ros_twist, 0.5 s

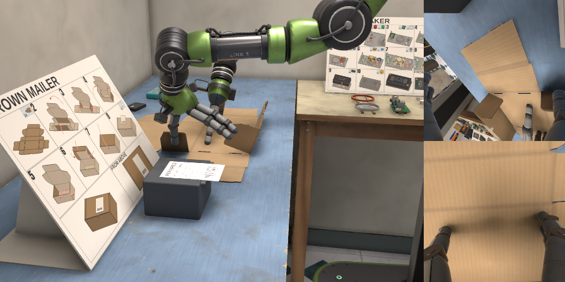R 570 -19 813, 18 -1 -98, -1 -100 1, 126, tips 0 -82 142, 12 78 144, -12 83 142. L 564 209 867, -47 -9 -88, 74 -57 -34, 126, tips 0 100 129, 12 -100 130, -12 -100 130. Base. Camera 431 1221 1252, 10 -93 -35, -99 -11 -1

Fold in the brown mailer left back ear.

right_twist: {linear: {x: 0.000, y: 0.000, z: 0.000}, angular: {x: 0.00, y: 0.00, z: 0.00}}
right_gripper: {position: 0.126}
right_thumb: {thumb_x: 0.000, thumb_y: 0.000, thumb_z: 0.000}
right_index: {index_x: 0.000, index_y: 0.000, index_z: 0.000}
right_middle: {middle_x: 0.000, middle_y: 0.000, middle_z: 0.000}
left_twist: {linear: {x: 0.020, y: -0.030, z: 0.006}, angular: {x: 0.20, y: -0.38, z: -0.30}}
left_gripper: {position: 0.126}
left_thumb: {thumb_x: 0.000, thumb_y: -0.050, thumb_z: 0.029}
left_index: {index_x: 0.000, index_y: 0.038, index_z: 0.021}
left_middle: {middle_x: 0.000, middle_y: 0.038, middle_z: 0.021}
cmd_vel: {linear: {x: 0.000, y: 0.000}, angular: {z: 0.000}}
